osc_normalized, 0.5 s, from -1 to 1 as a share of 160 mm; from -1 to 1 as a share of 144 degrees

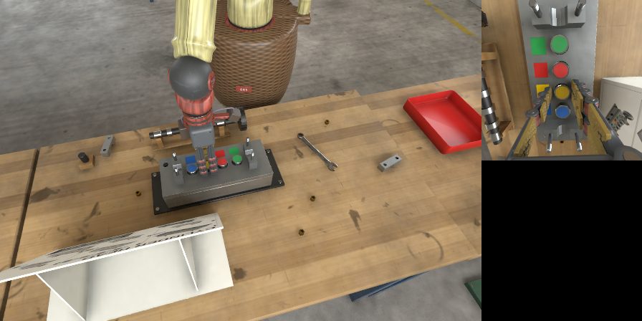R 618 -46 96, 1 0 -100, 93 38 0, 38. Base. Camera 1027 107 705, -57 -8 -82, -14 99 -1

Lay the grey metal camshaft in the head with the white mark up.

[-0.079, -0.016, 0.256, 0.003, -0.005, -0.003, 0.27, 0.000, 0.000, 0.000]
